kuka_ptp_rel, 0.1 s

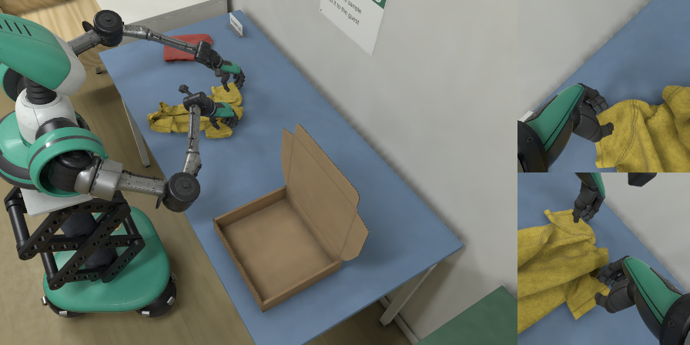R joints 70 31 -67 99 37 -76 52, 579 -38 43, 1 1 -100, 98 19 1, 23, tips 16 30 124, 21 67 125, 4 69 125, -12 70 122, -28 73 109. L joints 105 24 -115 63 77 -42 48, 717 130 35, 1 -1 -100, -100 7 -1, 30, tips 15 -25 124, 21 -70 125, 4 -70 125, -13 -70 122, -27 -72 109. Torso joints 199. Base. Camera 133 -1047 1194, 31 52 -80, 86 -50 1

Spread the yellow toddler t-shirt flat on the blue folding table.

R: PTP_REL {A1 -0.45, A2 -0.21, A3 -0.28, A4 -0.37, A5 -0.62, A6 0.32, A7 0.43}
R: GRIP(31.3)
L: PTP_REL {A1 -0.39, A2 -0.42, A3 -0.30, A4 -0.68, A5 0.16, A6 0.37, A7 0.08}
L: GRIP(31.0)
